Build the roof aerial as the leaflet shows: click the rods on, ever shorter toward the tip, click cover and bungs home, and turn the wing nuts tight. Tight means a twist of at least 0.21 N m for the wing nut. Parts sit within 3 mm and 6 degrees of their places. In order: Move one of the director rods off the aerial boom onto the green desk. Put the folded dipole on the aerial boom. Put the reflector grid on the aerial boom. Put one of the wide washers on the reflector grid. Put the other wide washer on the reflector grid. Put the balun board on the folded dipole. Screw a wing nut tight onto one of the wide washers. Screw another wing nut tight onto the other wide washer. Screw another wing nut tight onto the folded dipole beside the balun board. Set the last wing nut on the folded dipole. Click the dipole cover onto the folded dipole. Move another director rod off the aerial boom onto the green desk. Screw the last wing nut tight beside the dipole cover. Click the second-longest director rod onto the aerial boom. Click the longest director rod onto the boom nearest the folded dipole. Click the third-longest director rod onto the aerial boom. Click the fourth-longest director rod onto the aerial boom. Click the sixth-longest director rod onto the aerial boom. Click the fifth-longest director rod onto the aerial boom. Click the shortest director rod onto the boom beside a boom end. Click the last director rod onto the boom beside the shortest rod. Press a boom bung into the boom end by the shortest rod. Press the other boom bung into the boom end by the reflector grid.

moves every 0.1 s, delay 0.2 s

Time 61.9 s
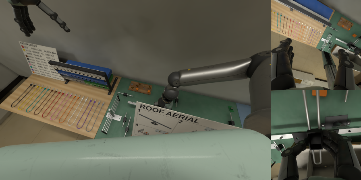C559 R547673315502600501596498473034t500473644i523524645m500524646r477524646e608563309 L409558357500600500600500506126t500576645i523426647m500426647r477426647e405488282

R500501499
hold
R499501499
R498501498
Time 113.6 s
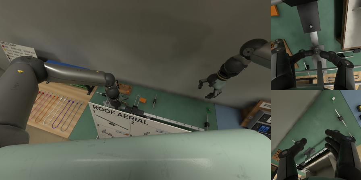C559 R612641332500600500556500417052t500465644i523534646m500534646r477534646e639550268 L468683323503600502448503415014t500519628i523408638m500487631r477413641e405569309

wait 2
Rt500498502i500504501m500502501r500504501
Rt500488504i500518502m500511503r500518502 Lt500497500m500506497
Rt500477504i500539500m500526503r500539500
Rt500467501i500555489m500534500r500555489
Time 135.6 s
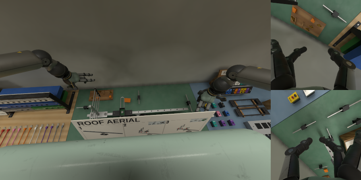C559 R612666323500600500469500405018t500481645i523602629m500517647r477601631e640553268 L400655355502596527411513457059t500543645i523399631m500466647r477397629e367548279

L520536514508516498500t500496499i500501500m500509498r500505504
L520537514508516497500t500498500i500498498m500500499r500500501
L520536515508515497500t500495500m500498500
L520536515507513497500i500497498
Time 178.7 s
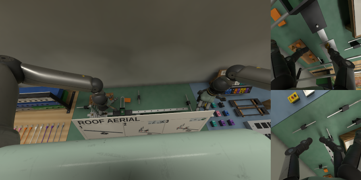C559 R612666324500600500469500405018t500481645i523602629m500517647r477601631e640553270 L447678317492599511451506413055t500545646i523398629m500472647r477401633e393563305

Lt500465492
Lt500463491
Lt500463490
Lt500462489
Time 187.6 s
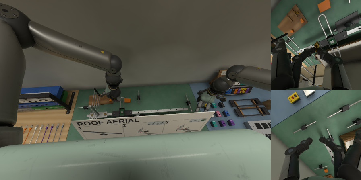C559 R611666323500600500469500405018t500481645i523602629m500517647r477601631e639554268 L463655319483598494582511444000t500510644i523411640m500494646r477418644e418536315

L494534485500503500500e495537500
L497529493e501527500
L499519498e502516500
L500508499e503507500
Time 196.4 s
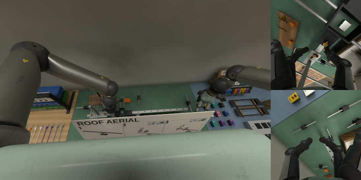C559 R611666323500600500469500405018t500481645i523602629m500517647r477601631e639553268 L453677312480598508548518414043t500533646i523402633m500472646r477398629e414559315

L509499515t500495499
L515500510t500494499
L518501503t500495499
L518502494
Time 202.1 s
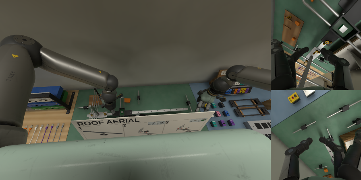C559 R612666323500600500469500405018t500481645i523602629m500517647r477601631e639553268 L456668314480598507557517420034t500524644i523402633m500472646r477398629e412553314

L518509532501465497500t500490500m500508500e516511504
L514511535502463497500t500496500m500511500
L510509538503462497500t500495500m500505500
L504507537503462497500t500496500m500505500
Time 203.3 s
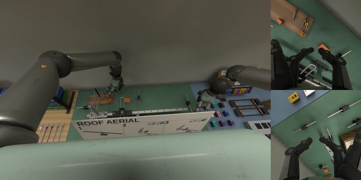C559 R611666323500600500469500405018t500481645i523602629m500517647r477601631e639553268 L464679357492599492579511560011t500516644i523399631m500487645r477400632e427570315

L472523497r500497497
L464512496
L465506496
L475505497
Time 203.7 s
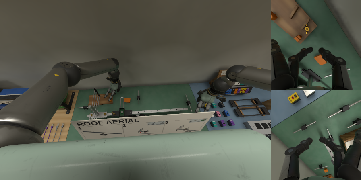C559 R611666323500600500469500405018t500481645i523602629m500517647r477601631e639553268 L457694359493599492567511573014t500517645i523398630m500485647r477400632e429579313

L486506497
L494504498
hold
hold
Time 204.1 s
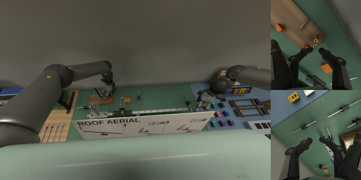C559 R612666323500600500469500405018t500481645i523602629m500517647r477601631e640553268 L447697358493600493567510573015t500517645i523398630m500485647r477400631e423580311

L499499498
L499500498
L499504498
L499508497t500499500m500502500r500497498
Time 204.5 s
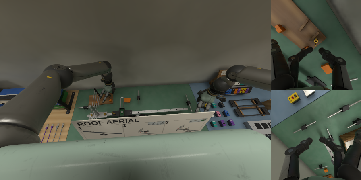C559 R611666323500600500469500405018t500481645i523602629m500517647r477601631e639553268 L446697358493599493567510573015t500517645i523398630m500485647r477400631e422581311

L498512497t500498500m500504499
L498515497500499500500t500495499i500501501m500509497r500501500
L498514497t500498500i500499499m500503500r500499499
L499510498t500496501m500503501
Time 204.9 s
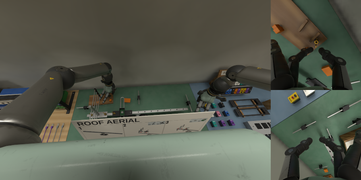C559 R612666323500600500469500405018t500481645i523602629m500517647r477601631e639553268 L446701358493599493567510573013t500516645i523398630m500486647r477399630e424583311

L498506498500500500500t500496501m500502502
Lm500504500
L499500499t500495500m500505500
Lt500494500
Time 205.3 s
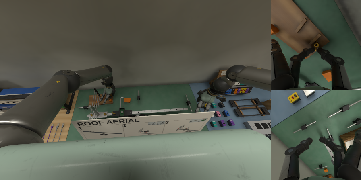C559 R611666323500600500469500405018t500481645i523602629m500517647r477601631e639553268 L445706357493599492567511574004t500513645i523399631m500491647r477398629e427587310

Lt500496498i500499499m500507497r500501501
L499499498t500493496i500502502m500513493r500506505
Lt500491494i500505504m500518490
L499498498t500490495i500507506m500516492r500506505
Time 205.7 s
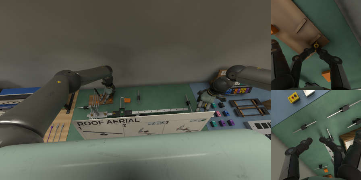C559 R611666323500600500469500405018t500481645i523602629m500517647r477601631e639553268 L446706357493599492567510574000t500509646i523399631m500492648r477398629e428587310

L499492498t500489495i500508506m500516492r500506505
L501485499i500506505r500506505
L510484500i500506504r500507505
L521486499
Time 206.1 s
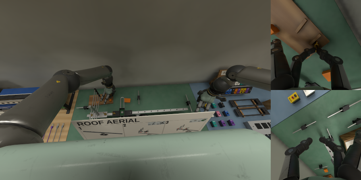C559 R611666323500600500469500405018t500481645i523602629m500517647r477601631e639553268 L445705357493599492567511574000t500509645i523406636m500494646r477404635e426586310

L531488500
L535486502i500498499r500503502
L529476501500499500500r500504502
L518463499500497500500
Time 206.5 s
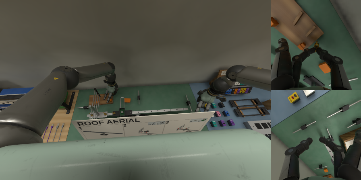C559 R612666323500600500469500405018t500481645i523602629m500517647r477601631e640553268 L454699358493599492567510574000t500509645i523415642m500494646r477411640e429583312

L512454494500490500500
L512453488500482500500r500504502
L522461478500477499500
L533471469500473499500r500504502e495486503
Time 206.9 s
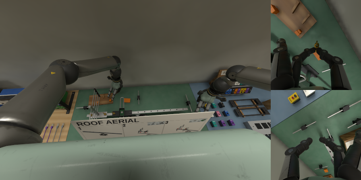C559 R611666323500600500469500405018t500481645i523602629m500517647r477601631e639553268 L464685357493599492561510578000t500509645i523412641m500494646r477415642e427575314

L537481459500470500500e501485504
L536488451499469500500r500503501e502488503
L531494446499469500500e499499500
L525498446499470500500e498502499
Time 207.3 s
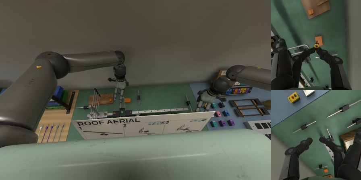C559 R612666323500600500469500405018t500481645i523602629m500517647r477601631e640553268 L477671345497600491527509596000t500509645i523412641m500494646r477419644e423568315

L520500449500473499500r500502501e499505499
L516500457500478500500e501509498
L513503463499485500500e504512498
L512505472500491500500
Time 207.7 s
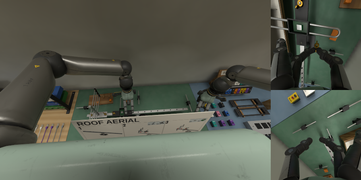C559 R611666323500600500469500405018t500481645i523602629m500517647r477601631e639553268 L488670323502600491484510598000t500509645i523412641m500494646r477421645e422568315

L507510483500496500500
L502512493
L499508498
L498502499
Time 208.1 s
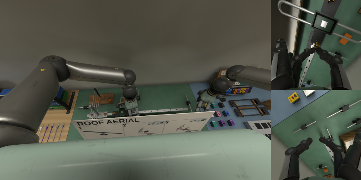C559 R611666323500600500469500405018t500481645i523602629m500517647r477601631e639553268 L493672311503600491469510594000t500509645i523412641m500494646r477423645e424573314

hold
hold
hold
L499501499499500499500
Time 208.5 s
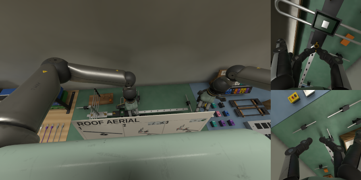C559 R611666323500600500469500405018t500481645i523602629m500517647r477601631e639553268 L493675311503599490469510594000t500509645i523412641m500494646r477423645e424574314

L498502499
L498503499
L498503499
L499502499
L499502499
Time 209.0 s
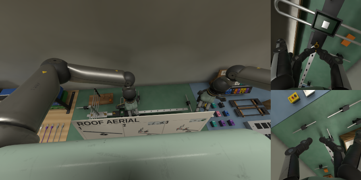C559 R611666323500600500469500405018t500481645i523602629m500517647r477601631e639553268 L493676311504599489469511594000t500509645i523412641m500494646r477423645e423575313

L500503499
L499503498
L499503498
L498503498
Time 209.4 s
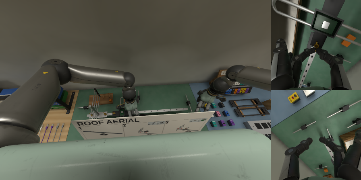C559 R611666323500600500469500405018t500481645i523602629m500517647r477601631e639553268 L493677311504599489469511594000t500509644i523412641m500494646r477423645e423576313

L498499499
hold
hold
hold
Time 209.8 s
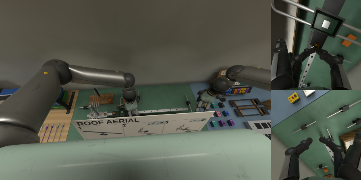C559 R611666323500600500469500405018t500481645i523602629m500517647r477601631e639553268 L493677311504599489469511594000t500509644i523412641m500494646r477423645e423576313

hold
hold
L499500498500501500500
L499501498
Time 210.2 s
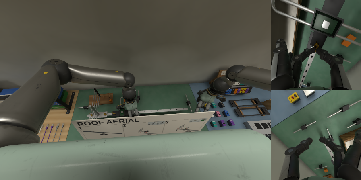C559 R611666323500600500469500405018t500481645i523602629m500517647r477601631e639553268 L493677311504599489469511594000t500509644i523412641m500494646r477423645e423576313

L498502499
L498503499
hold
L498502498
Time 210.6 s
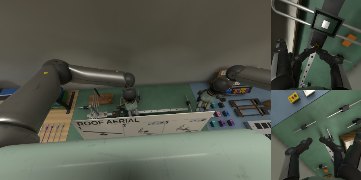C559 R611666323500600500469500405018t500481645i523602629m500517647r477601631e639553268 L493677311504599489469511595000t500509644i523412641m500494646r477423645e424576313

hold
hold
L498502497500508500500t500495498m500509496
L498502497500516500500t500501500i500499500m500501500
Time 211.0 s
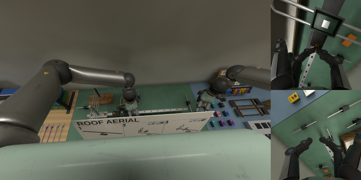C559 R611666323500600500469500405018t500481645i523602629m500517647r477601631e639553268 L493678311504599489469511595000t500509644i523412641m500494646r477423645e424576313

L498501497500518500500m500499500
L499500497500516500500t500501500
L499499497500512500500t500501500m500499500
L499498498500508500500t500501500i500501501
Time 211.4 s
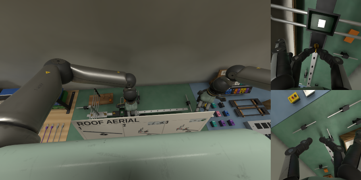C559 R611666323500600500469500405018t500481645i523602629m500517647r477601631e639553268 L493678310502599489487511598000t500510645i523412641m500492647r477423645e425575314

L496497499497505500500t500505500i500499500m500495500r500498499
L494496499493502500500t500510500i500493495m500490499r500487493
L496496498t500512500i500490492m500488500r500481489
L499497495t500513500i500491493m500487500r500481488
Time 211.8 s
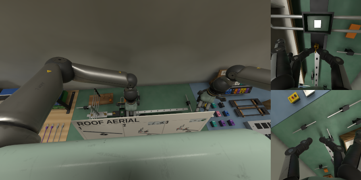C559 R611666323500600500469500405018t500481645i523602629m500517647r477601631e639553268 L493678310500599487500513599004t500512645i523411640m500491647r477423645e427574314

L505498489t500512500i500494495m500488500r500487491
L510498484t500508500r500492494
L508498481i500496497m500495500r500495496
L501498479
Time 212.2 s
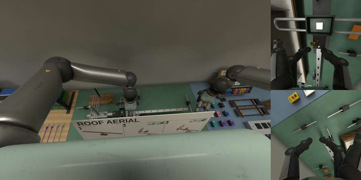C559 R611666323500600500469500405018t500481645i523602629m500517647r477601631e639553268 L493677308500598482501518598030t500525645i523405636m500477647r477403634e427574314

L493498482
L487498485i500496496r500499499
L483499491i500496496
L482500499
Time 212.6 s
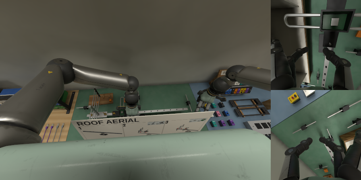C559 R611666323500600500469500405018t500481645i523602629m500517647r477601631e639553268 L494676300500598483501517598039t500529645i523403634m500472647r477398630e426575314

L485501506
L488501511i500496497
L494501515
L501501517
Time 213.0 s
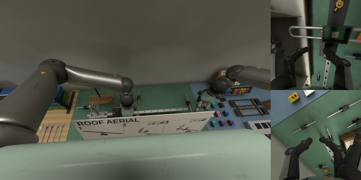C559 R611666323500600500469500405018t500481645i523602629m500517647r477601631e639553268 L487676299500598483501517598039t500529645i523403634m500472647r477398629e421575313

L508501514i500496496
L513501509
L516500502i500496497e518498504
L515498495
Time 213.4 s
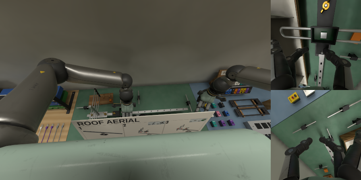C559 R611666323500600500469500405018t500481645i523602629m500517647r477601631e639553268 L488677306500598482501518598040t500530645i523400632m500472647r477397629e422574313

L512497489
L508498484
L501498482
L494498483
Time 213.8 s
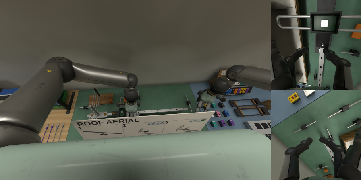C559 R611666323500600500469500405018t500481645i523602629m500517647r477601631e639553268 L494677305500598483501517598040t500530645i523398629m500472647r477397629e428574314

L487499487
L483499491
L482500499
L484501506
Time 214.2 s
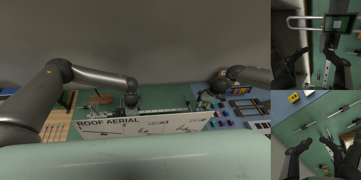C559 R611666323500600500469500405018t500481645i523602629m500517647r477601631e639553268 L493676299500598483501517598040t500530645i523397629m500472647r477397629e426575314

L488501511
L494501515
L501501516
L507501514
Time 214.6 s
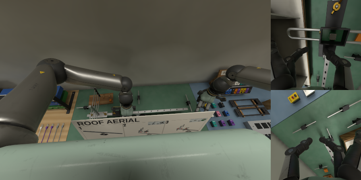C559 R611666323500600500469500405018t500481645i523602629m500517647r477601631e639553268 L486677301500598483501517598040t500530645i523397629m500472647r477397629e420574313

L513500509
L516500503
L516499495
L513498489
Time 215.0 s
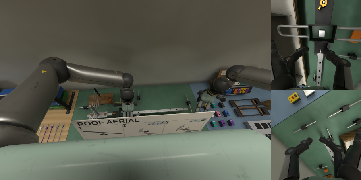C559 R611666323500600500469500405018t500481645i523602629m500517647r477601631e639553268 L489677307500598482501518598040t500530645i523397629m500472647r477397629e424574314

L507497484
L501497482
L494498483
L488499486
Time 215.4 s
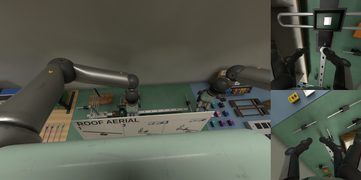C559 R611666323500600500469500405018t500481645i523602629m500517647r477601631e639553268 L495677304500598482501518598040t500530645i523397629m500472647r477397629e428575314

L483500491
L482500498
L484501505
L487501511
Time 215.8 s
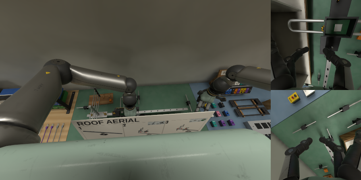C559 R611666323500600500469500405018t500481645i523602629m500517647r477601631e639553268 L491676298500599483501517599040t500530645i523397629m500472647r477397629e424576313

L494501515
L500501517
L508501514
L513500509
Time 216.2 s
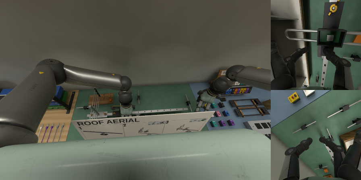C559 R611666323500600500469500405018t500481645i523602629m500517647r477601631e639553268 L486677303500598483501517598040t500530645i523397629m500472647r477397629e420575313

L516499502e517497504
L516499496
L513498490
L508498485
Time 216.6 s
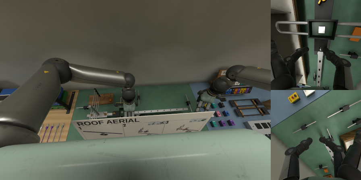C559 R611666323500600500469500405018t500481645i523602629m500517647r477601631e639553268 L491678307500598482501518598040t500530645i523397629m500472647r477397629e425574314

L501497482
L494498482
L487499486
L484499491
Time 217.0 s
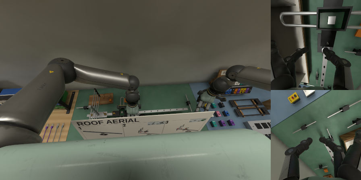C559 R611666323500600500469500405018t500481645i523602629m500517647r477601631e639553268 L495677302500598483501517598040t500530645i523397629m500472647r477397629e428575314

L483500499
L483501505
L487501511
L493501515
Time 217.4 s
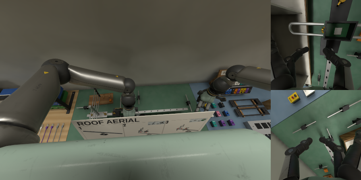C559 R611666323500600500469500405018t500481645i523602629m500517647r477601631e639553268 L489677298500599483501517599040t500530645i523397629m500472647r477397629e423575313

L501501516
L507501514
L513500509
L516499504
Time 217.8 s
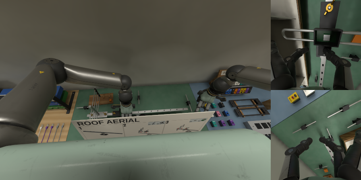C559 R611666323500600500469500405018t500481645i523602629m500517647r477601631e639553268 L487678305500598483501517598040t500530645i523397629m500472647r477397629e421574313

L515499496
L512498490
L507498492
L502499496
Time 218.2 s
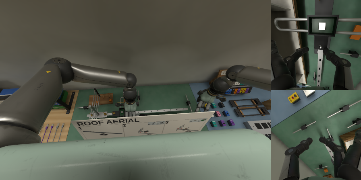C559 R611666323500600500469500405018t500481645i523602629m500517647r477601631e639553268 L493678307500598482501518598040t500530645i523397629m500472647r477397629e427575314

hold
hold
hold
hold
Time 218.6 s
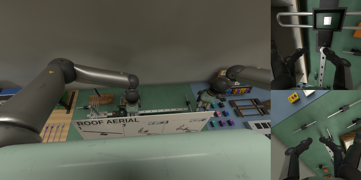C559 R611666323500600500469500405018t500481645i523602629m500517647r477601631e639553268 L495677305500598483501517598040t500530645i523397629m500472647r477397629e428575314

L498499496
L498499493
L498499491
L498499490
L497499490
